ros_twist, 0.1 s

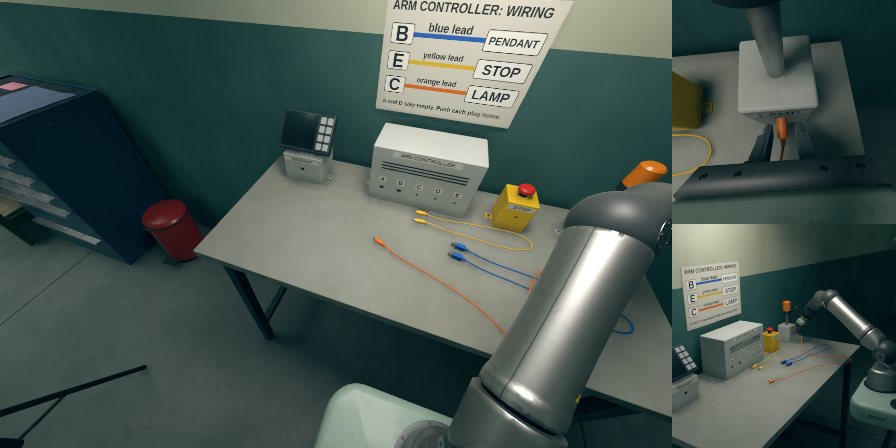R 678 -380 68, 53 -1 -85, -2 -100 0, 30. Base. Camera 7 175 629, 64 22 -74, 32 -95 0

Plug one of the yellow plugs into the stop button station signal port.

twist: {linear: {x: -0.039, y: 0.002, z: 0.070}, angular: {x: 0.00, y: 0.00, z: 0.00}}
gripper: {position: 0.030}
cmd_vel: {linear: {x: 0.000, y: 0.000}, angular: {z: 0.00}}
